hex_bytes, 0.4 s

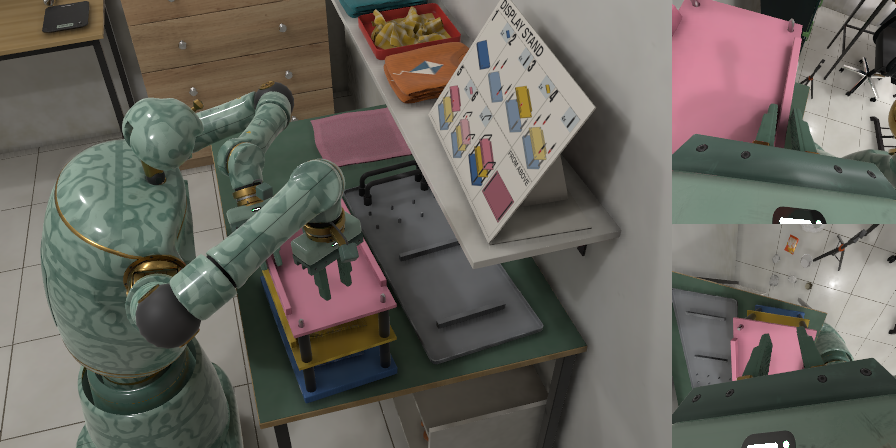R -62 894 828, 6 100 -7, -76 0 -65, 36. L -196 999 995, 23 73 -64, -95 2 -32, 19. Base. Camera 1237, -5 67 74, 100 7 0

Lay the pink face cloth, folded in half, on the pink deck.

800800800800800800AD480B8047F0800800800D25800800800
